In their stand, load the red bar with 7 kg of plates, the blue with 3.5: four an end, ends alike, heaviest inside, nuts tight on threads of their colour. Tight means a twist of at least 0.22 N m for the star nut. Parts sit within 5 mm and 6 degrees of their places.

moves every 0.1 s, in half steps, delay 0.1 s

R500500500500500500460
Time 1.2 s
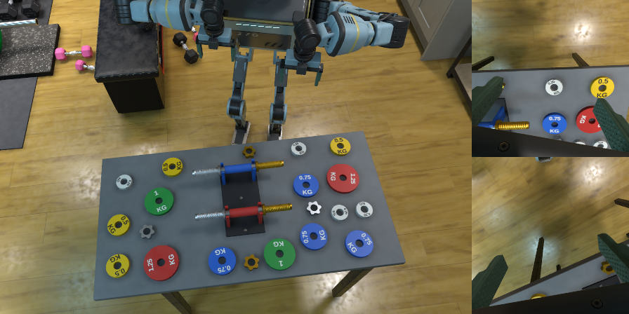C561 R473773511500600500599500484110e399732528 L546769477500600501599500484110e618732497

R495506493500502500460
R484514482500506500460
R471528464500512500471
R457542444500516500500
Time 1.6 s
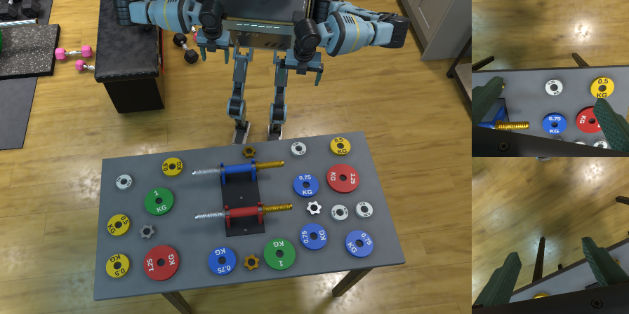C561 R471775508501600500598499481067e398733528 L546769477500600501599500484110e618732497

R449550432500520500500
R445554430500522500500e481532507
R445554430500522502500
R445554428498522502500
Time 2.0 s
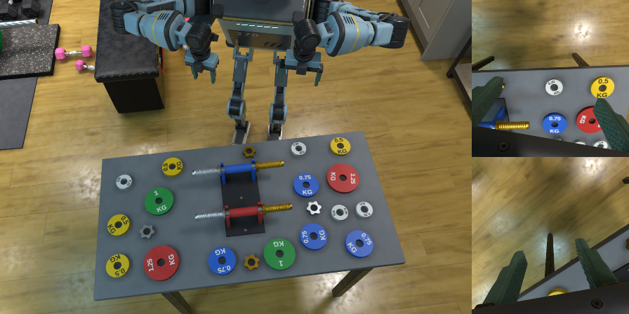C561 R459787493501600501594500466060e393741530 L546769477500600501599500484110e618732497

R445554428498524500500
R445556428500522500500
R447554428500522500500
R447554428498522502500e501522492
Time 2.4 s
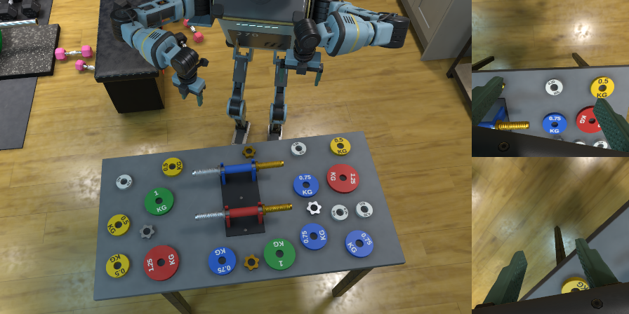C561 R446800475501600501586500449060e391751528 L546769477500600501599500484110e618732497

R445554428498522502500e508520485
R447552428498522500500e511524481
R449554430500522500500e515524480
R452552435500520502500
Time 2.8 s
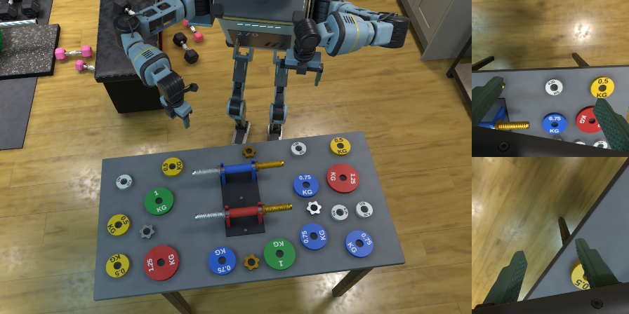C561 R435811461500600501577500436060e392754526 L546769477500600501599500484110e618732497

R465546449498514500500
R480538471498508500500
R492524487498504500500
hold
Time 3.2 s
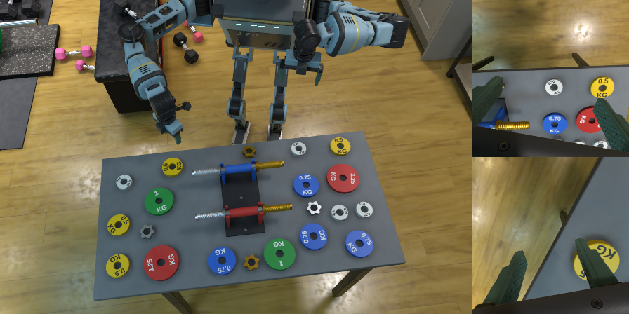C561 R428820452500600501571500429060e396760522 L546769477500600501599500484110e618732497

R500500498
hold
hold
B503499501
B509497504
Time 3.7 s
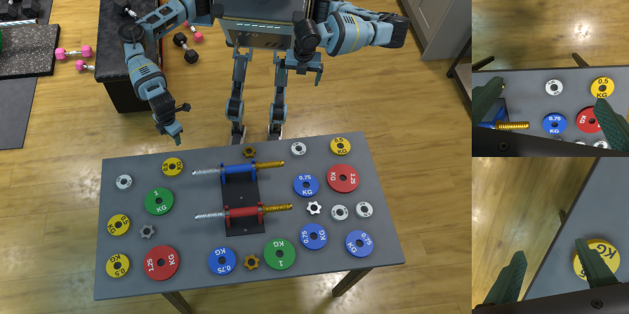C561 R428820452500600500570500429060e396760521 L546769477500600501599500484110e618732496

B518494508
B528490512
B537487515
B545485518
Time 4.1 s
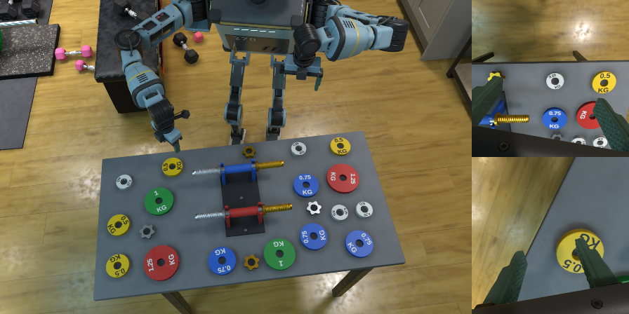C561 R428820441500600500572500431060e394760512 L544769470500600500599500487110e617732492

B551483521
B556481523
B559480524
B562480526
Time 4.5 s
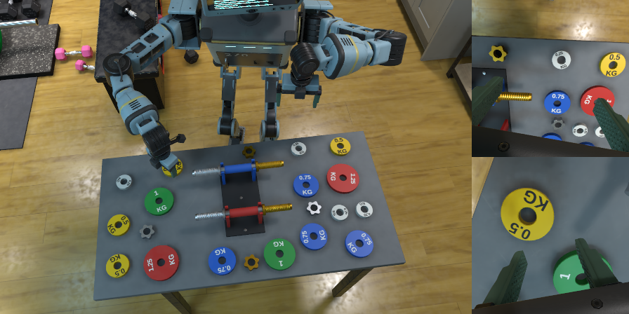C561 R426820409500600500577500437060e387760475 L541769446500600501600500495110e611732473

B564480527
B563479526
B562479526
B559481525
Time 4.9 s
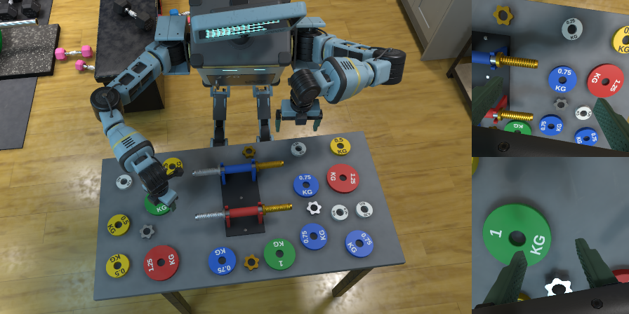C561 R428821375500600500582500443060e384760438 L539769422500600501600500503110e607732455

B555482523
B549484520
B542486517
B535488514
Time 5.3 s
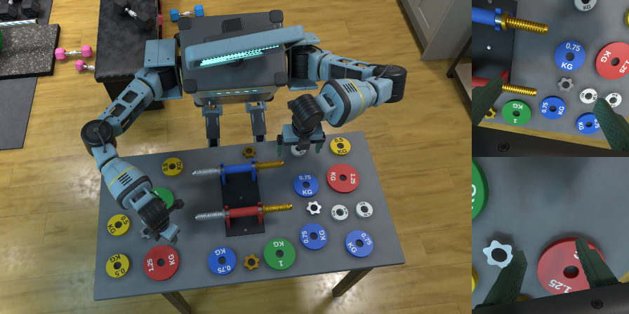C561 R432821349500600500586500449060e383760409 L539769402500600501600500509110e605732440

B526491511
B517494508
B508497504
hold
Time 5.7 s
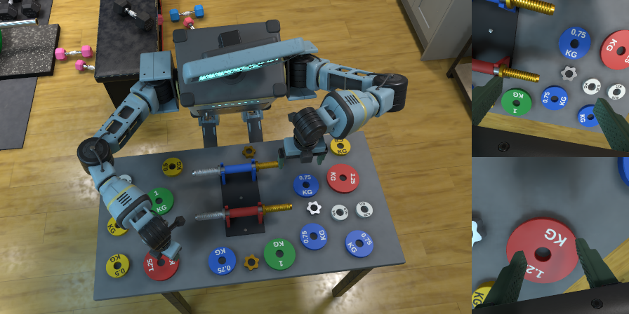C561 R434821339500600501587500451060e384760398 L540769395500600501599500512110e605732434

hold
hold
hold
hold
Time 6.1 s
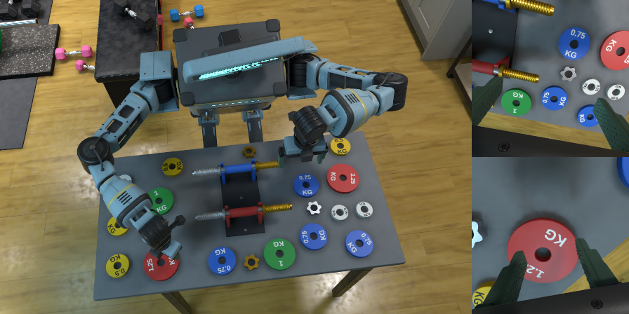C561 R434820340500600500587500451060e384760398 L540769396500600501599500512110e605732434

hold
hold
R499510490
R499524480
R498540467
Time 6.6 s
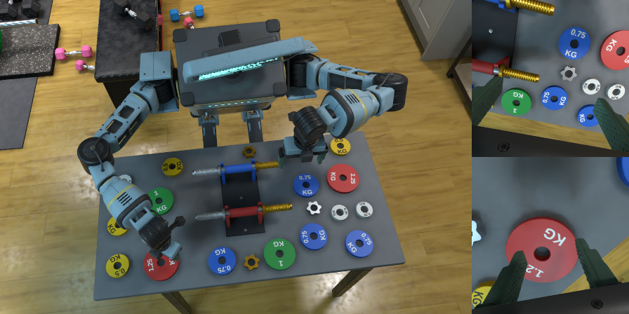C561 R434821339500600500587500451060e384760398 L540769396500600501599500512110e605732434

R497550461
R498552471
R498546486
R499536494
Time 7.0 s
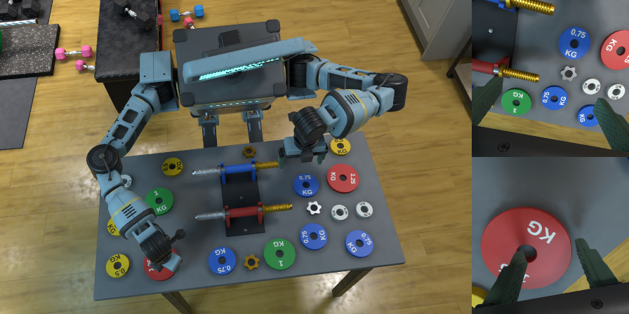C561 R433833332500600501587500451060e391767394 L540769396500600501599500512110e605732434

R500528500
R500514500
R500506500
hold
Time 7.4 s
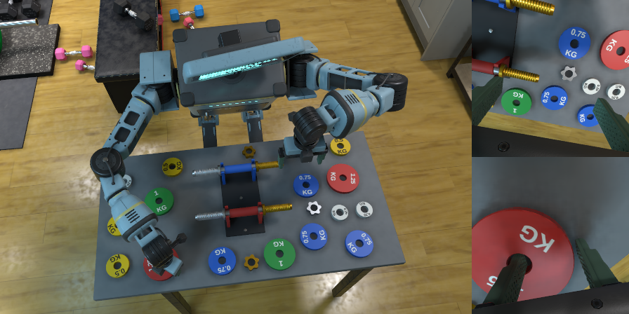C561 R433837331500600500587500451060e391769394 L540769396500600501599500512110e605732434

R500500500500502500460
R500500500500502500460
R500500500500500502460
R500500500500500502490
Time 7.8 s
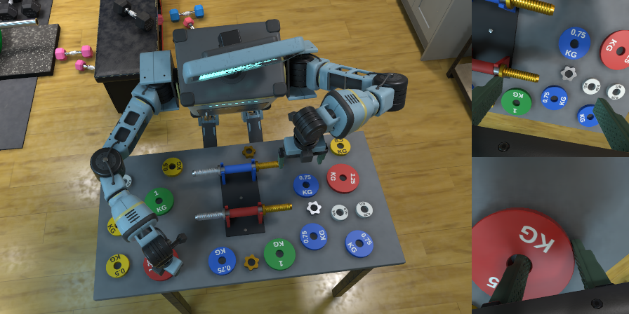C561 R433838331500600500587500450051e391769394 L540769396500600501599500512110e605732434

R500500500500500500490
R500500500500500500490
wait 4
R500482500 L498500500498500500460
R502460502502500498500 L496500499498500500460
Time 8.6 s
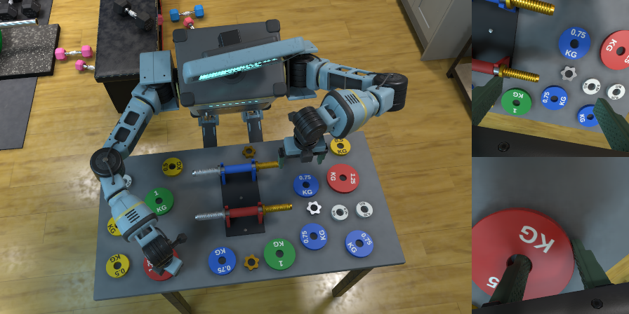C561 R433837331501600500587500450051e390769394 L540769396500600500599500512100e605732434

R505426511508506489500 L496500499498500500460
R511400524515512482500 L498500502496500499460
R514402530517514476500 L496500501494500499469
R518416531520516472500 L494500501494500499500
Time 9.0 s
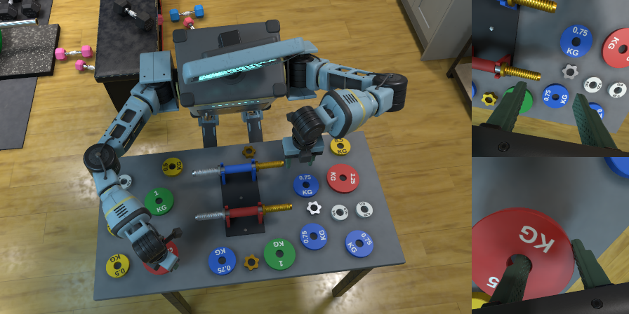C561 R434823335512599507583494445051e387765396 L539769395500600498599500512050e604731434

R524430530522516473500 L492502501494500499500
R530436530520514472500e487488508 L490502499492500499500
R536440531520514472500e489492507 L490502499490500499500
R538444530522516473500e491500507 L488500498490500501500
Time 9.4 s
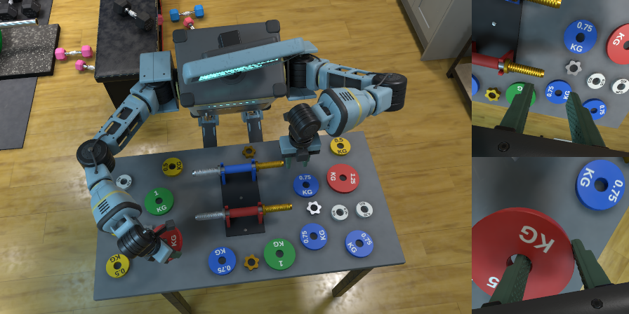C561 R440810341535592518573485434051e383763398 L537770395501600493599500512040e604731434

R544450530522516471500e491504505 L486500498490500501500
R549456529522516471500e489508509 L486502498490500499500
R550458529520516472500e489510507 L486502498488500498500
R553460527520514470500e491512505 L488500498488500498500
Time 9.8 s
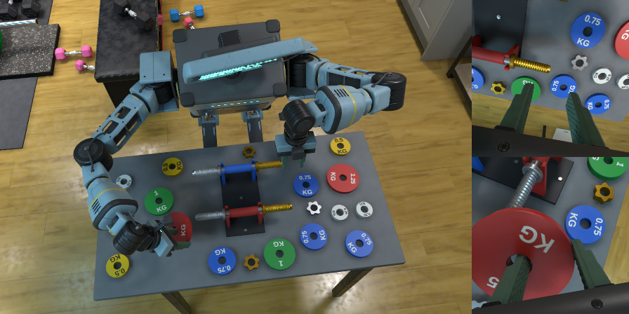C561 R452799348559576525559480422051e379765400 L533770394502599483599500512040e602729433

R557466528522514471500e493518505 L488500498490502499500
R559466526522516471500e493520505 L486500498488502498500
R561468527522516471500e493522505 L486502498488500498500
R563470527522516471500e493526507 L486502498490500499500
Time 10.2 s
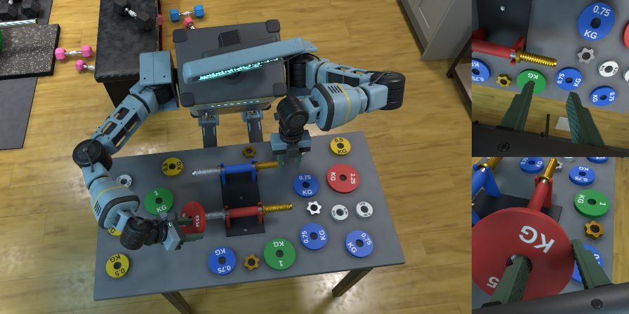C561 R464794354578557527545481413051e377769402 L531770393503597475599500511040e601728433

R567474527522514471500e497530506 L486500498490500499500
R569474528522514469500e499530504 L486500498488500498500
R569478526522516469500e502532502 L488502498490500499500
R569478524522516469500e506534501 L490500501492500501500
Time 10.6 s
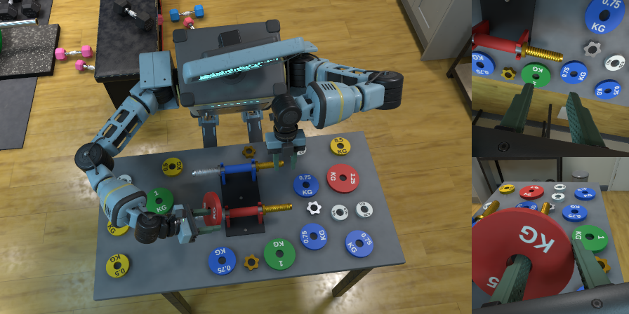C561 R477790359589537524532485406051e377774402 L528771393504595468599499511040e600727432

R571482526522516469500 L492500499492500501500
R573482526520516469500 L494500499494500499500e497506492
R577484525520514470500 L494500501496500499500e496512487
R576484521520512472500 L496500501496500499500e497512490
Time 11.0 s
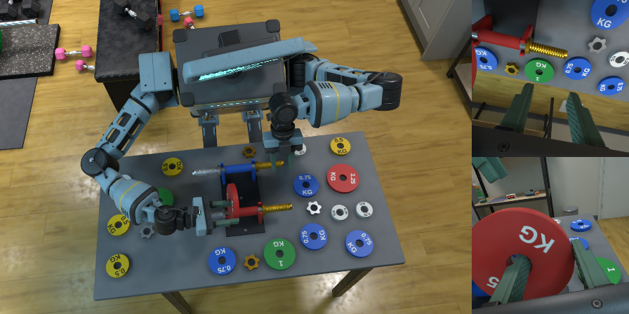C561 R493787363598513516517493402051e379783403 L526771392504593464599500511040e599727431

R566488517515508480500 L498500500
R549490513510504489500 L496500499498500500500
R525492508505502495500 L496500501498500500500
hold
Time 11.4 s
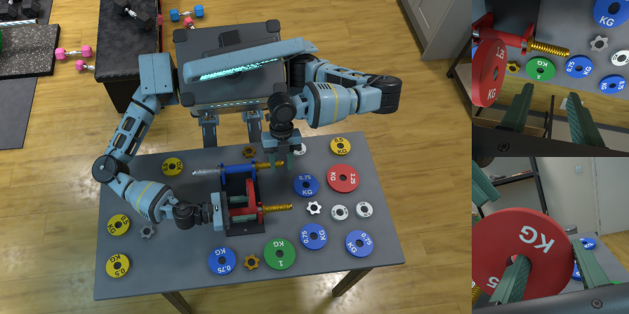C561 R506786366599501511511499401051e385791401 L525771392504592462599500511040e598728430

R502494502
hold
hold
hold
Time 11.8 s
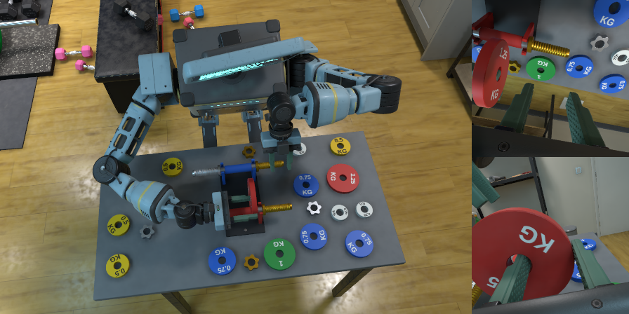C561 R506786366599501511511499401051e386791401 L525771392505592462599500511040e598728430

hold
R500492502
hold
R500494502
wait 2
L485496494
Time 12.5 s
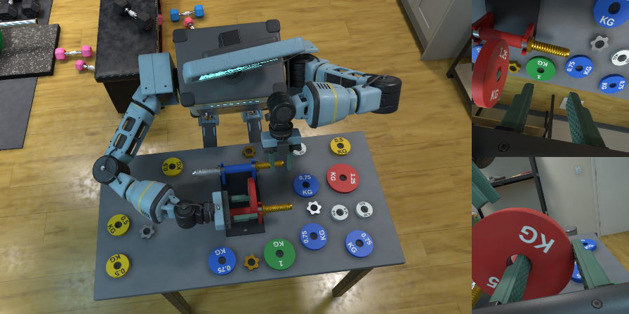C561 R506786367599501511511499401051e386791401 L525771392504592462599500511040e598728430

L464492483
L436490467
L417488454
L418494450e419488461
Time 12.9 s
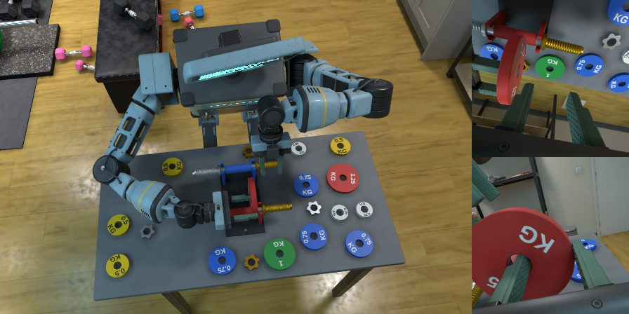C561 R506786367599501511511499401051e386791401 L515769387505592462599500511040e590727425

L432508454e430496468
L461530464e461510476
L490546472
L503548480
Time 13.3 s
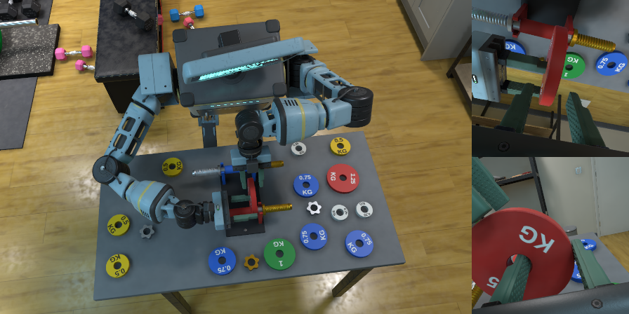C561 R506786367599501511511499401051e386791401 L503775377505592462599500511040e576728417

R502496502504500499500 L504538486
R500494502505500497500 L501520492
L500506498
hold
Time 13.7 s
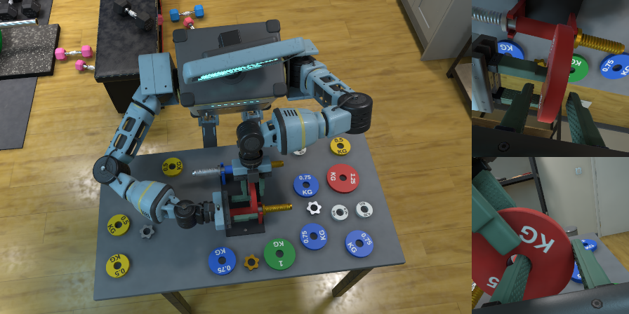C561 R506786367599500511511500401051e386791401 L504780375504592462599500511040e576731415

L500500502500500500460
hold
hold
L500498502
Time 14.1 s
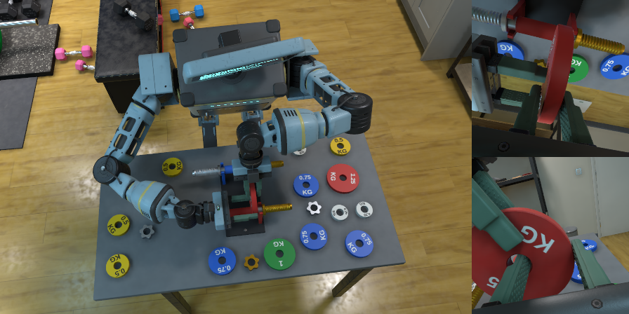C561 R506786367599500511511499401051e386791401 L504780375504592462599500511017e576731415

hold
hold
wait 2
R498500500502500500510
R498500500502500500509
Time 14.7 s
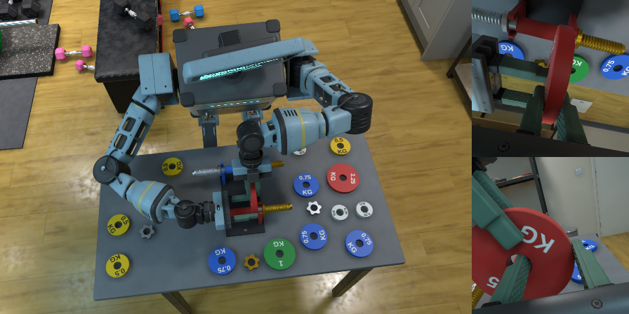C561 R506786367599500511511499401051e386791401 L504780375504592462599500511016e576731415

hold
R500500502
R496500501 L500492502
R488500500 L500488502
R476500499
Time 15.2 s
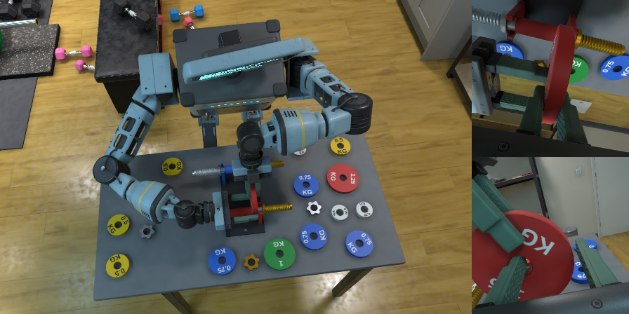C561 R506786366599500511511500401060e386791401 L504781375504592462599500511016e576731415

R462502497 L500488502
R457502502500500500480 L506494503
R458500510 L518502504
R446506523 L544510506
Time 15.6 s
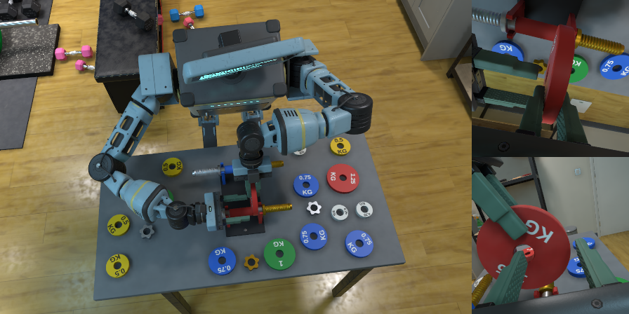C561 R499786366599500511511500401053e381791404 L504780375504592462599500511016e577731415

R423510532 L572512508
R406516538e427494561 L589508510
R400524541e428494569 L597502513
R401530541e436496572 L599502514
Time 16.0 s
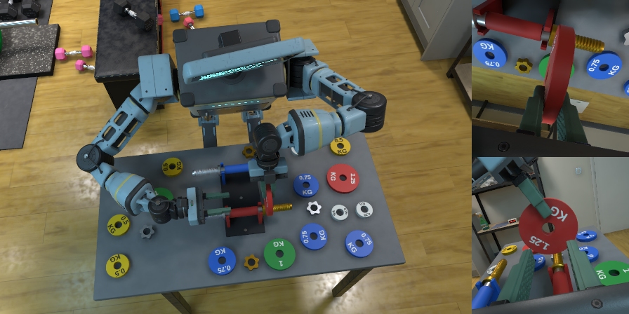C561 R480789373599500511511500401040e364791418 L521784376504592462599500511016e594736423

R404538539e442490573 L597512511
R404544537e448484570 L587532510
R406550538 L567556509
R410554536 L543572508e535536525
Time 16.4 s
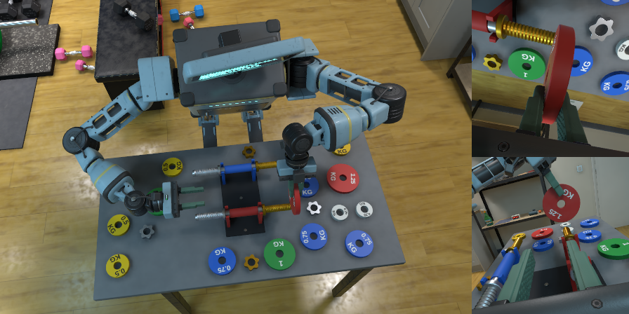C561 R461796380599500511511500401040e354789431 L539789378504592461599500511016e607741431

R414556535 L520576505
R427552530 L502564502
R447540521 L490544503
R470522512 L488520502
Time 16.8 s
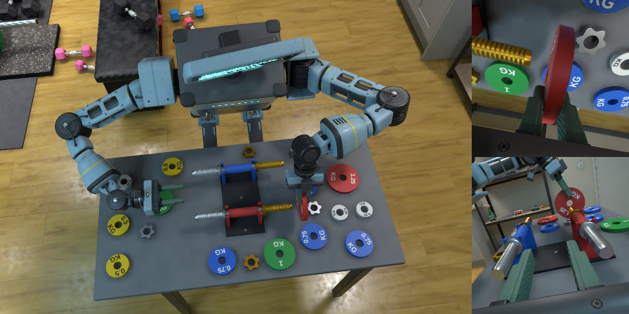C561 R443808388599500511511500401040e347785443 L545806378504592461599500511016e612750434

R487510504 L492502501
R498502502
hold
hold
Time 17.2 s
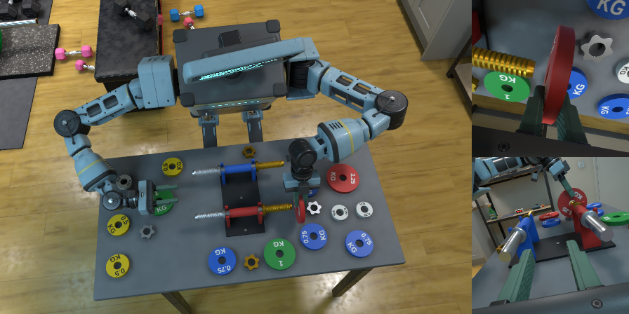C561 R439811389599500511511500401040e346784444 L544810378504592462599500511016e611751432

L492492503
L483492504
L479490503
L478490501
L480492501
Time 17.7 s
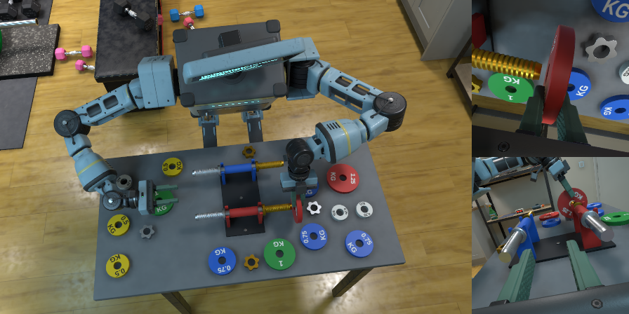C561 R439811389599500511511500401040e346784444 L541810378504592462599500511016e609751430

L484494502
L490492501
hold
hold
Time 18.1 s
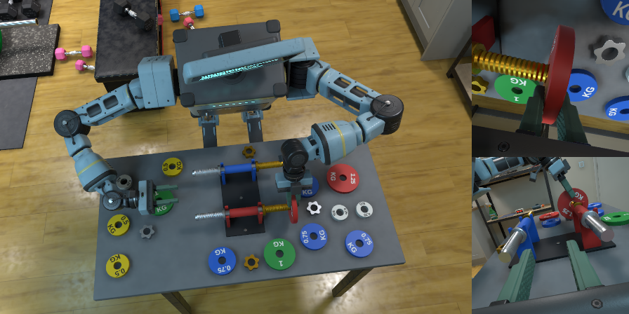C561 R439811389599500511511500401040e346784444 L537810378504592462599500512016e606751427

hold
L488492502
L474492500
L450492497e460486468
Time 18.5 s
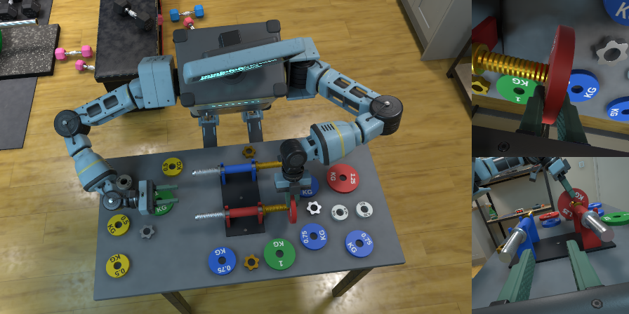C561 R439811389599500511511500401040e346784444 L535810378504592462599500512016e604751426

L434492495e447480460
L426490494e439486457
L432492495
L448492497
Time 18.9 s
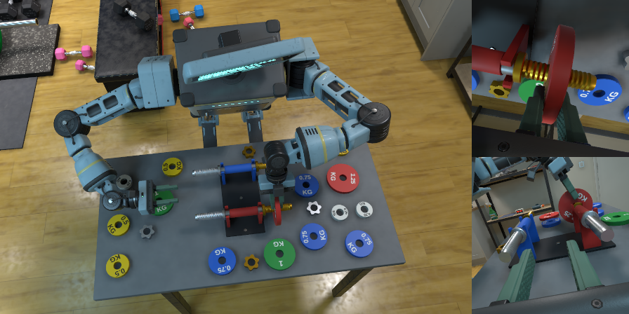C561 R439811389599500511511500401040e346784444 L522810376504592462599500511016e595748419

L468492500
L486492500
hold
hold
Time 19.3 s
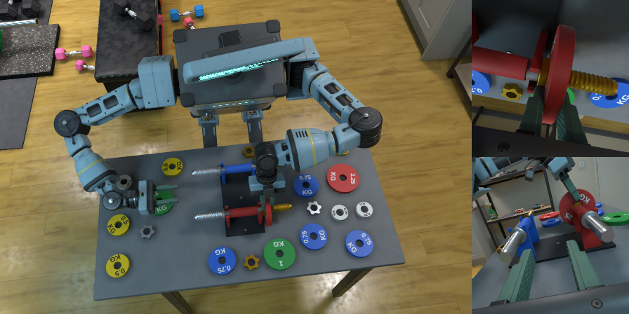C561 R439811389599500511511500401040e346784444 L516810376505592462599500512016e588748414

hold
L497492504498502500512
hold
L498492502500500502500
hold
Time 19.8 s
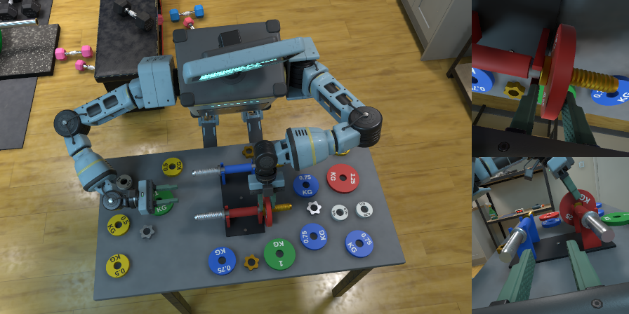C561 R439811389599500511511500401040e346784444 L516808376505592461599500511028e588748414

L502494500
L502474500
L509454505502498500500
L524446515504494501500
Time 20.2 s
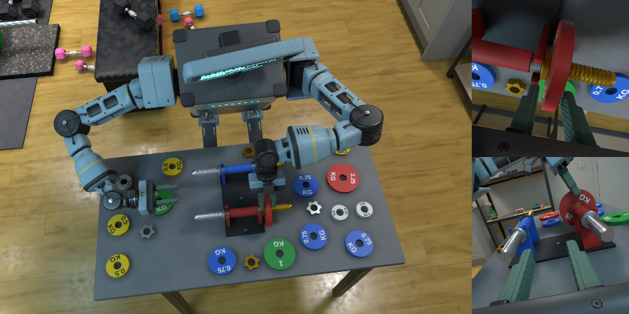C561 R439811389599500511511500401040e346784444 L517803376504592462599500512028e589745416

L548460531508490503532
L574492547512484504500
L591516555513480506500e575510557
L595526558515478506500
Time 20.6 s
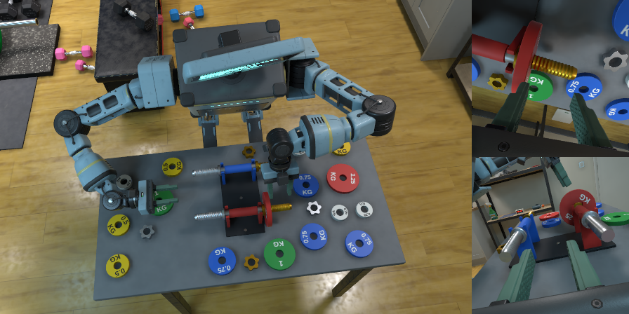C561 R439811389599500511511500401040e346784444 L531800385505595469597502523060e602745425

L595526558515478506500
L595530559517478506500
L595530559518478504500
L593530559516480504500e560530591
